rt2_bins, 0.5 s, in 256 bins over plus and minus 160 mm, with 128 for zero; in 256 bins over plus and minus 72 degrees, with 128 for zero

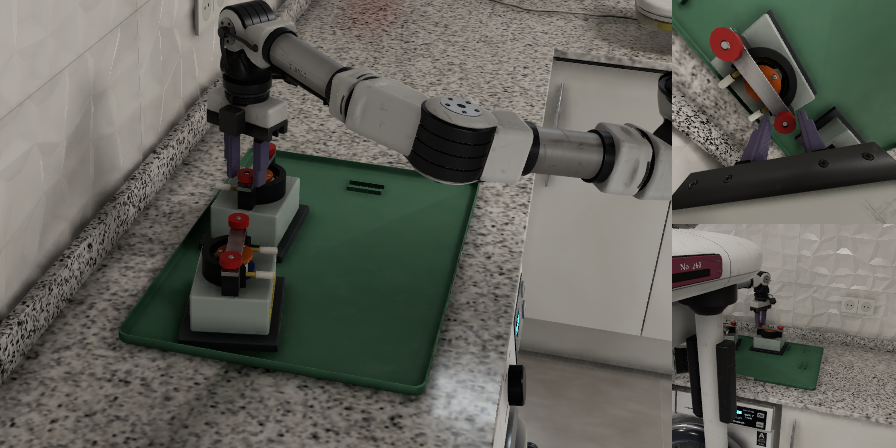R 850 76 1029, 0 0 -100, -97 23 0, 37. Base. Camera 255 1425 1762, 28 -83 -48, -94 -34 5

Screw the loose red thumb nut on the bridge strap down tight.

0 128 128 128 129 128 233 169 128 128 128
